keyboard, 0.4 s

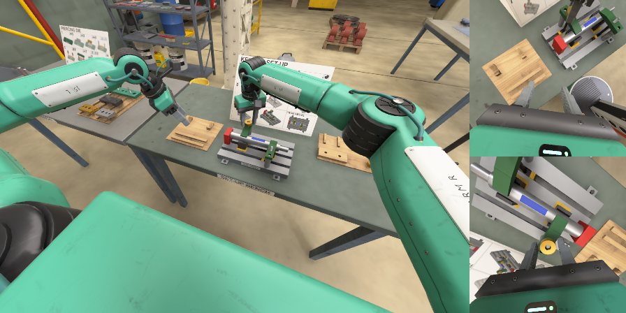R 58 442 543, 0 100 0, -94 0 -34, 41. L -183 369 481, 39 90 18, 41 0 -91, 55. Base. Camera 559, 0 78 63, 100 0 0

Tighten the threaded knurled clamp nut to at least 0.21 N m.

R> x40
